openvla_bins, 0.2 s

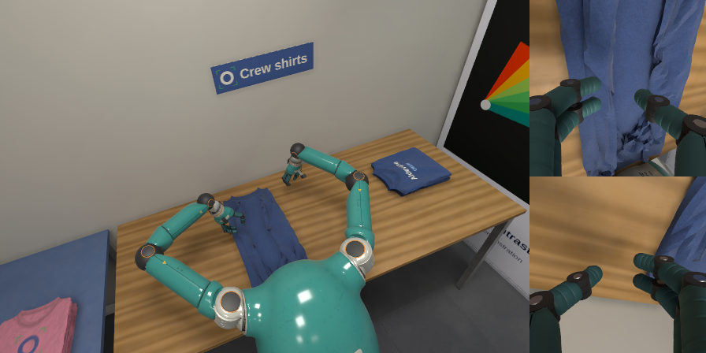R 140 19 1528, -5 59 81, -79 47 -39, 30, tips 0 -24 145, 12 24 147, -12 23 146. L -123 229 1346, 50 54 68, 80 -58 -13, 33, tips 0 26 146, 12 -25 146, -12 -24 147. Base. Camera 1185, -11 -73 -67

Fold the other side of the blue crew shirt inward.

128 128 128 128 128 128 61 128 128 128 128 128 128 128 128 128 126 129 131 129 129 127 66 128 128 128 128 128 128 128 128 128 128 128 128
